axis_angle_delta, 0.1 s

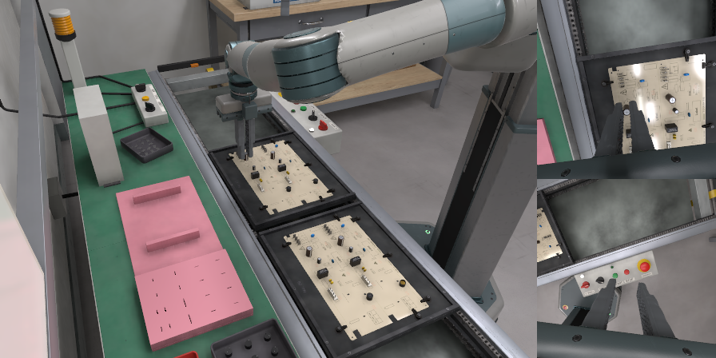R 516 -259 286, 0 0 -100, 2 -100 0, 36. L 600 121 30, 0 0 -100, -88 -48 0, 11. Base. Camera 491 1034 662, 4 -79 -62, -100 -6 1

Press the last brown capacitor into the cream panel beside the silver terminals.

right position: 0.0 0.1 0.0
left position: -0.1 -0.5 -0.6; rotation: -0.98 -0.18 -0.10 0.3; gripper: 0.8
base: 0.0 0.0 0.0
